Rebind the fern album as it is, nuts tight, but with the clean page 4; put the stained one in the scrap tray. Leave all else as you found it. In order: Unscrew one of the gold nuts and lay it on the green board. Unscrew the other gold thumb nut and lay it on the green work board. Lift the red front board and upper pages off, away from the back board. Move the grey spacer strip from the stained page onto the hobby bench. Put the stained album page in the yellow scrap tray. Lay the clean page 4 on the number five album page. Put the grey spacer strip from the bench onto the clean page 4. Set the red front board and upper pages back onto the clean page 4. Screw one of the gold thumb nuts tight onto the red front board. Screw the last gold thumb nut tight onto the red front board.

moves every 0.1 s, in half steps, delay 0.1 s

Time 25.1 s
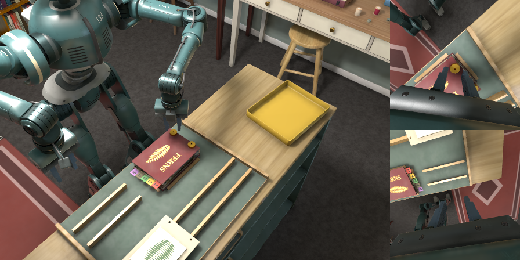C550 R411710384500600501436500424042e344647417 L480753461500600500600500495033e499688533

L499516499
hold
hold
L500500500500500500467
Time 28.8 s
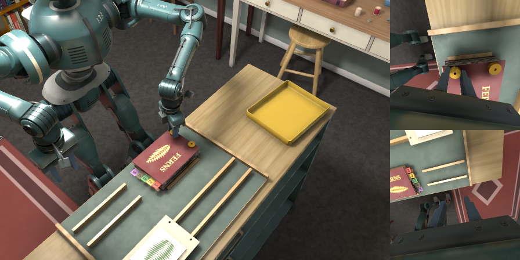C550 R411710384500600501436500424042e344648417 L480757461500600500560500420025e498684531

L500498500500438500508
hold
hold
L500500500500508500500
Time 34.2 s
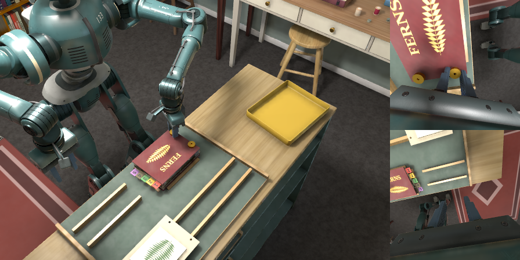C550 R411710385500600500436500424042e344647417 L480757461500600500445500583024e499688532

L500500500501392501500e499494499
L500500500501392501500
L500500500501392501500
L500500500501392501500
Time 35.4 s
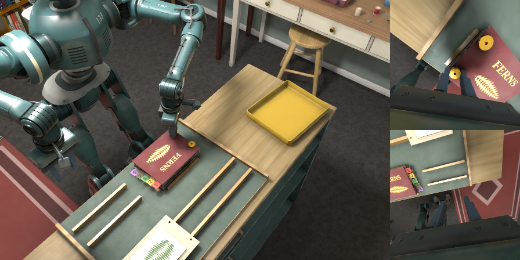C550 R411710385500600500436500424042e344647417 L480757461500600500502500400024e498684532

L499500501500392500500e499490499
L500498500500392500500
L500498500500400500510
L500498500500438500509
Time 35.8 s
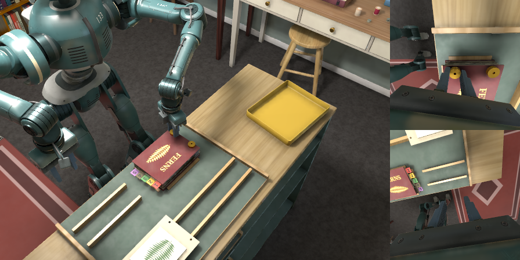C550 R411710384500600501436500424042e344647417 L480757461501600500568500426024e498683531

L500500500500478500500
hold
L500500500500508500500
L500500500500546500500e500500500
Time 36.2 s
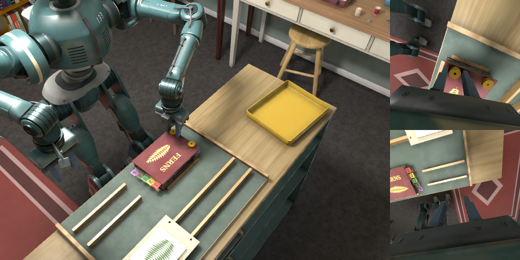C550 R411710385500600501436500424042e344647417 L480757461500600500586500449033e498683531

L500500500499588501500
L500500500499606501500e501504501
L500500500500606500500
L500500500500608500500
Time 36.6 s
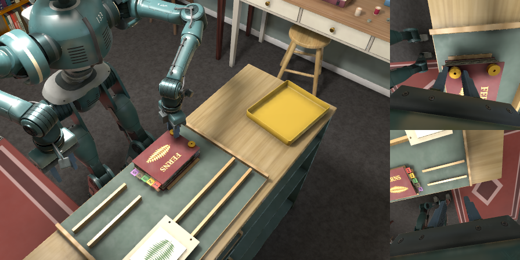C550 R411710385500600501436500424042e344647417 L480757461500600500546500411033e498684532

L500500500500608500500e501508501
L500500500500608500500
L500500500500608500500e500502500
L500502500500608500500
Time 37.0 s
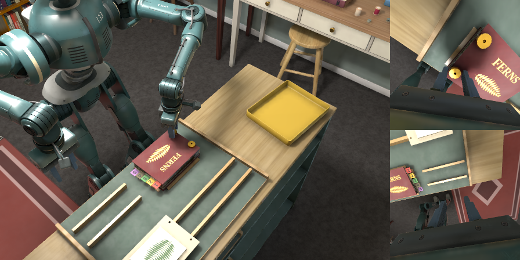C550 R411710385500600500436500424042e344647417 L480757461500600500466500406033e498685532

L500500500500608500500
L500500500500608500500e500502500
L500500500500608500500
L500498500500608500500
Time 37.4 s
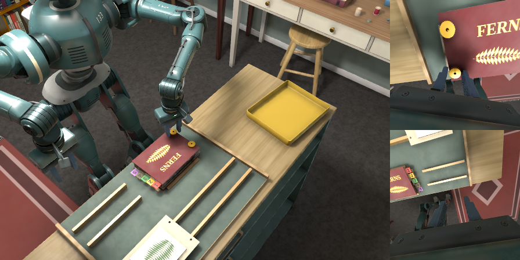C550 R411710385500600501436500424042e344647417 L480757461500600500404500471033e498686532

L500500500500610500500e500500500
L500500500500610500500
L500500500500608500500
L500500500499608501500
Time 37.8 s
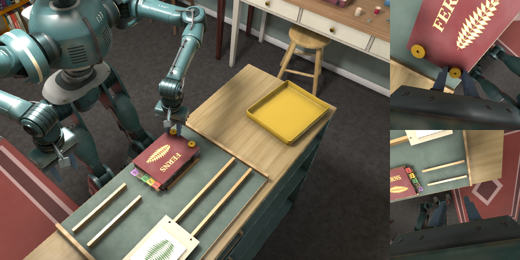C550 R411710385500600500436500424042e344647417 L480757461500600500414500551033e499687532

L500500500499608501500e500498500
L500500500500608500500
L500500500500608500500
L500500500500608500500
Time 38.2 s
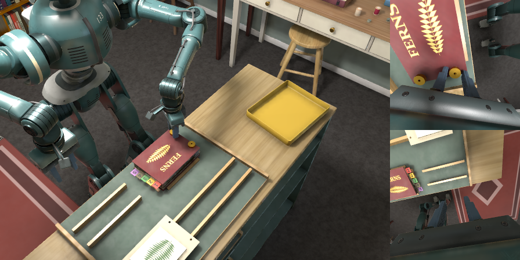C550 R411710385500600501435500424042e344647417 L480757461500600500469500595033e499688532

L500500500500608500500e500502500
L500500500500610500500
L500502500497608500500e500498500
L500502500499608501500
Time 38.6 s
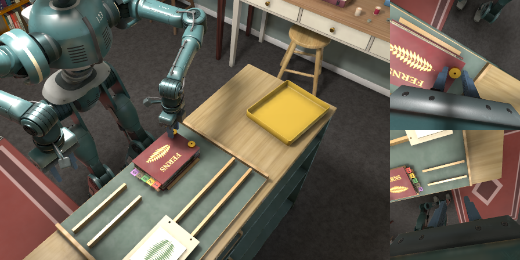C550 R411710385500600500436500424042e344647417 L480757461500600500558500582033e499689532

L500498500500608500500
L500498500500608500500
L500500500500602500500e500500500
L500500500500562500500
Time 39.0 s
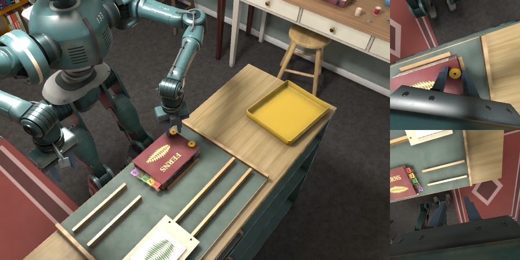C550 R411710384500600501436500424042e344647417 L480757461500600500597500523033e499690533

hold
hold
L500500500500500500467
hold
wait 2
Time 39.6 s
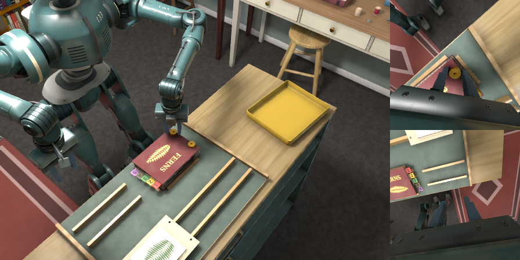C550 R411710385500600501436500424042e344647417 L480757461500600500600500495033e499689532

hold
hold
hold
hold
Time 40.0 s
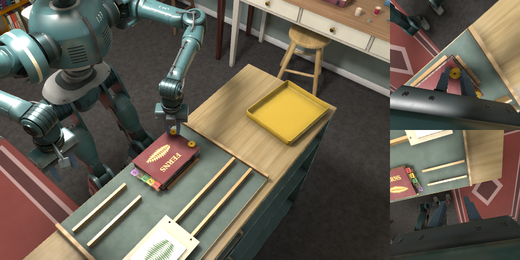C550 R411710384500600501436500424042e344647417 L480757461500600500600500495025e499689532

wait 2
L500500500500454500500
Re501500501 L500500500500408500500e500496500
L500500500500394500500
L500500500500392500500
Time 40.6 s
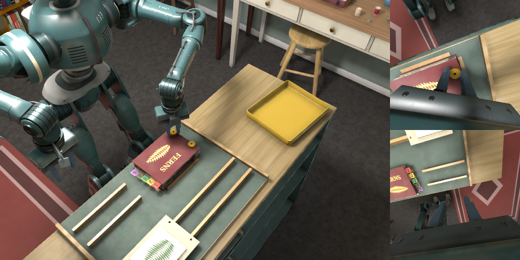C550 R411710384500600501436500424042e344647417 L480757461500600500588500548025e499689532

L500500500500392500500e500496500
Re500506497 L500500500500392500500
L500500500500392500500
L500500500500392500500e498494496
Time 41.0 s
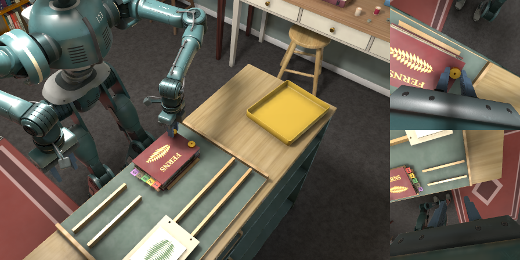C550 R411710384500600501435500424042e344648417 L480757461500600500524500597025e499689533

L500500500501392499500
L500500500501390499500
L500500500501392499500e499494499
L500500500503392500500
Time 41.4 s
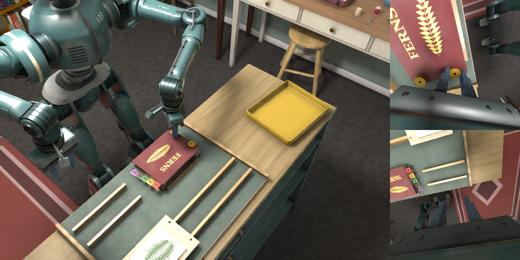C550 R411710385500600501435500424042e344648417 L480757461500600499445500584025e499687532

L500500500501392501500
L500500500501392501500e499492499
L500500500501392501500
L500500500501392501500
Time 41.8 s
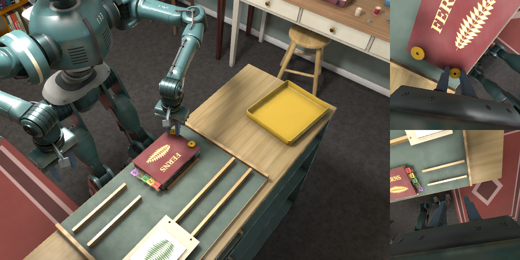C550 R411710385500600501435500424042e344648417 L480757461500600499404500526025e499687532

L500500500501392501500
L500500500501392501500e499492499
L500500500501390501500
L500500500501392501500
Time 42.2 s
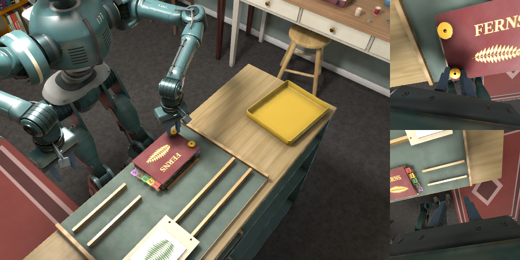C550 R411710385500600500436500424042e344648417 L480757461501600500415500447025e498686532

L500500500501392501500
L500500500501392501500e500492503
L500500500501392501500
L500500500501392501500
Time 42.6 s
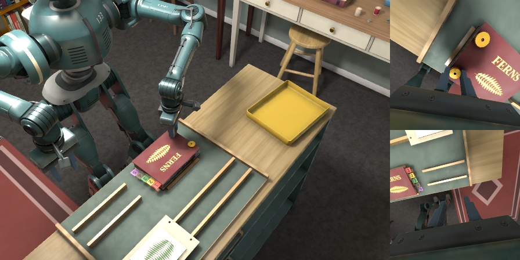C550 R411710384500600500436500424042e344648417 L480757461500600500481500402025e498685532

L499500501500392500500e500492503
L500500500500392500500
L500500500500392500500
L500500500500398500510e499492499
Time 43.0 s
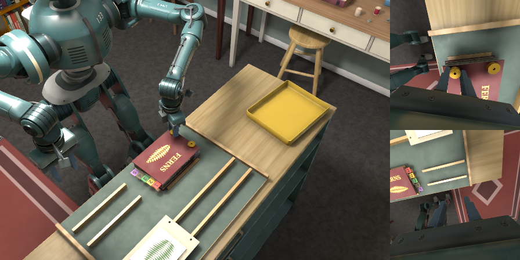C550 R411710384500600501436500424042e344648417 L480757461500600500568500426025e498684531

L500498500500438500508
L500498500500478500500
hold
L500500500500508500500
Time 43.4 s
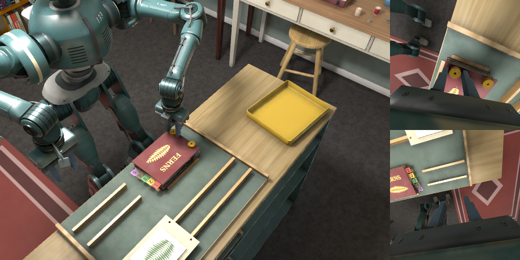C550 R411710384500600501436500424042e344647417 L480757461500600500586500448033e498682531

L500500500500548500500
L500500500500588500500
L500500500500604500500e500502500
L500502500500608500500
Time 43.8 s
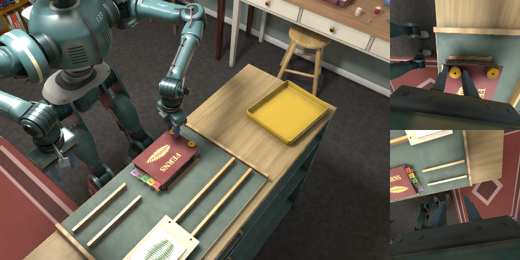C550 R411710385500600501436500424042e344647417 L480756461500600500555500416033e498684532

L500500500500608500500
L500500500499608501500e503506506
L500500500499610501500
L500500500500608500500
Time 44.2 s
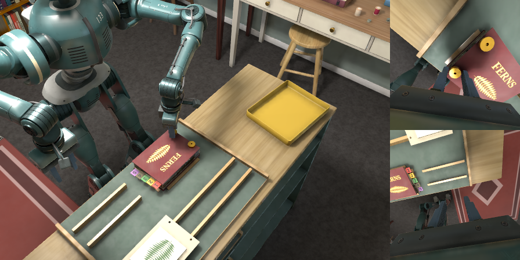C550 R411710385500600501436500424042e344647417 L480757461500600500465500406033e498685532

L500500500500606500500e500502500
L501500501500608500500
L500500500500610500500
L500502500500610500500e500504500
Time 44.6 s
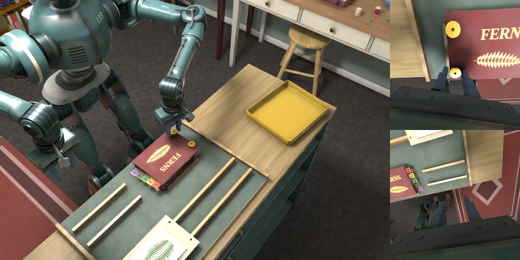C550 R411710384500600501436500424042e344647417 L480756461500600500412500452033e499686532

L500500500500608500500
L500498500500608500500
L500500500500608500500e500502500
L500500500500608500500
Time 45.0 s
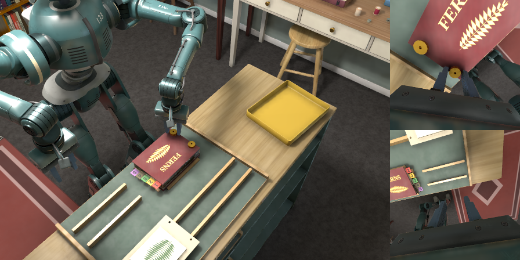C550 R411710385500600501436500424042e344648417 L480757461500600500409500542033e499687532

L500500500500608500500
L500500500499608501500e502502504
L500500500499608501500
L500500500500608500500
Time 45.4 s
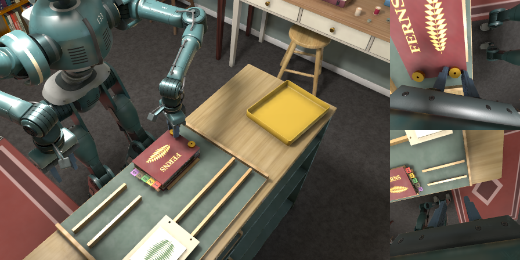C550 R411710385500600501435500424042e344648417 L480757461500600500459500591033e499688532

L500500500500608500500e500500500
L499500499500608500500
L499502499500610500500
L500502500499608501500e500500500
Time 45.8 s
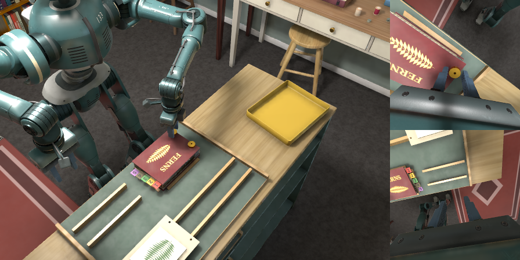C550 R411710385500600500436500424042e344647417 L480757461500600501540500592033e499688532

L501500501499608501500
L501498501499608499500
L500500500499608499500
L500500500500602500500e500498503
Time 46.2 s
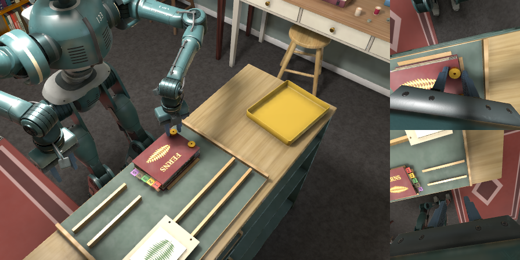C550 R411710385500600501436500424042e344647417 L480757461500600500597500523033e499690533

L500500500500562500500
L499498499500520500500
hold
L500500500500500500467
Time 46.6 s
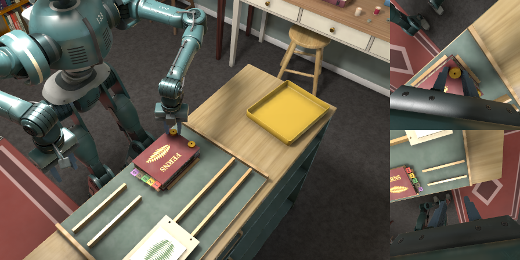C550 R411710384500600501436500424042e344648417 L480756461500600500600500495033e499689533

hold
hold
hold
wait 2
L500500500500454500500
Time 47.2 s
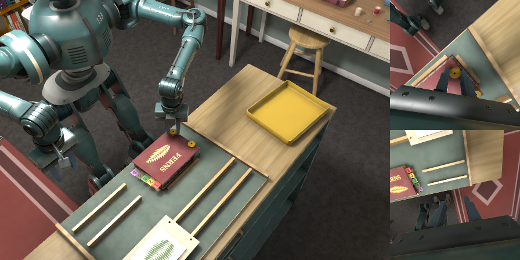C550 R411710384500600501436500424042e344648417 L480756461500600500600500495025e499689533

L500500500500408500500
L500500500500394500500e500498500
L500500500500396500500
Re500500500 L500500500500394500500e499494499
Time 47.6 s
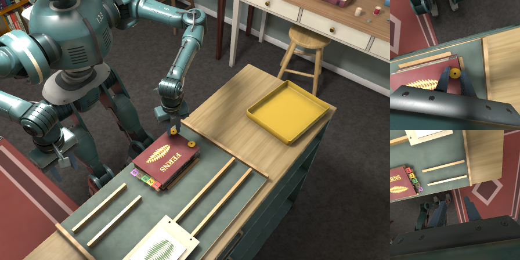C550 R411710384500600500436500424042e344647417 L480756461500600500583500556025e499689533

L500500500500392500500
L500500500500392500500
L500500500500394500500e498494496
L500500500501394501500
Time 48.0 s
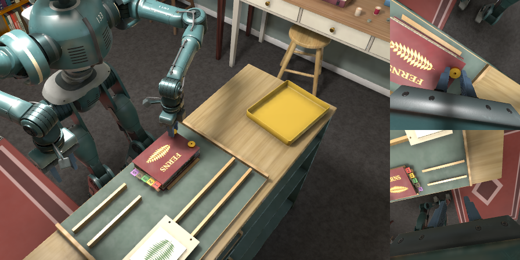C550 R411710384500600501436500424042e344647417 L480756461500600500526500597025e499689533

L500500500500392500500
L500500500500392500500e498496496
L500500500500394500500
L500498500500392500500
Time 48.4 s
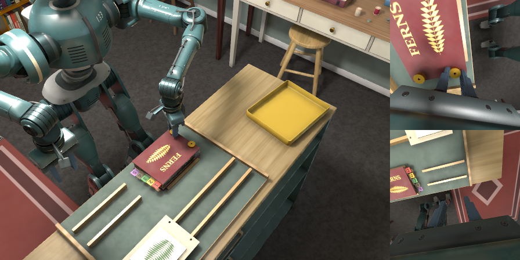C550 R411710385500600501436500424042e344647417 L480756461500600500439500579025e499687532

L500496500501392501500e499492499
L500496500501392501500
L500494500501392499500
L500494500501392499500e499490499
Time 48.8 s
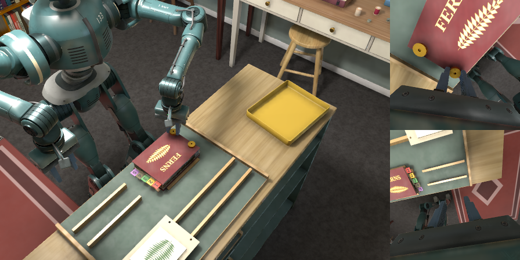C550 R411710384500600501435500424042e344648417 L480756461500600500402500518025e499686532

L500496500500392500500
L501496501500392500500
L501496501500392500500e500494500
L500496500500392500500
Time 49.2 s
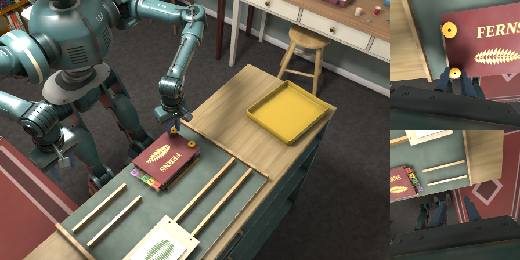C550 R411710384500600500436500424042e344647417 L480755461500600500420500441025e498685532

L499496499500392500500e499490499
L500496500500392500500
L501494501500392500500e499488499
L500496500500390500500
